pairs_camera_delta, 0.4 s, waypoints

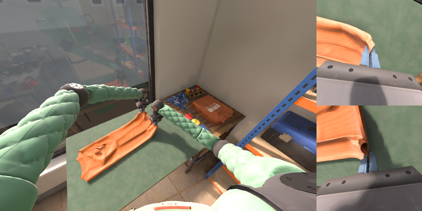R -22 163 962, -10 77 63, 77 -34 53, 4. L -149 58 1074, -7 76 65, 77 -37 52, 4. Base. Head -12 43. Camera 879, 0 -72 -69

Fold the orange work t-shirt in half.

R: position x=-30 y=-26 z=-57 rotation rx=+1.0 ry=+1.2 rz=-1.3 grip=-3 | L: position x=-30 y=-26 z=-58 rotation rx=-1.3 ry=-1.3 rz=+1.3 grip=-2 | base forward=+0 left=+0 turn_left=+0.0 | head pan=-0.1 tilt=+0.0
